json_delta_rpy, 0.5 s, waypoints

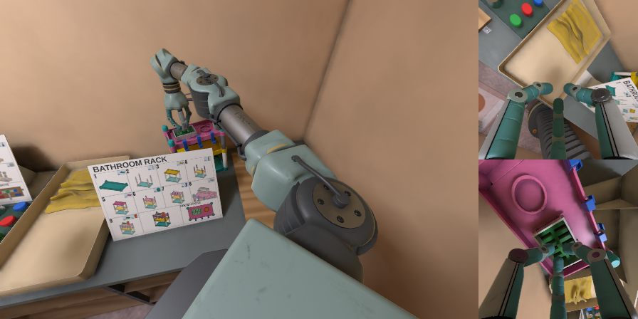R 626 -451 276, -7 3 -100, -5 100 3, 16, tips 0 -15 147, 14 8 147, -14 8 147. L 722 171 313, 28 -37 -89, 44 -77 46, 21, tips 0 19 146, 16 -9 147, -16 -9 147. Base. Head -56 43. Camera 75 -70 674, 41 -60 -69, -83 -56 0

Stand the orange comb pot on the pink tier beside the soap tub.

{"right": {"position": {"x": 0.4, "y": 1.0, "z": 14.4}, "rotation": {"roll": -0.1, "pitch": 0.0, "yaw": 0.0}, "thumb": {"thumb_x": 0.0, "thumb_y": -0.9, "thumb_z": 0.0}, "index": {"index_x": -0.2, "index_y": 0.0, "index_z": 0.0}, "middle": {"middle_x": 0.2, "middle_y": 0.0, "middle_z": 0.0}}, "left": {"position": {"x": 0.1, "y": 0.8, "z": -0.2}, "thumb": {"thumb_x": 0.0, "thumb_y": 0.1, "thumb_z": 0.0}, "index": {"index_x": -0.4, "index_y": -0.2, "index_z": -0.1}, "middle": {"middle_x": 0.1, "middle_y": 0.1, "middle_z": 0.0}}}
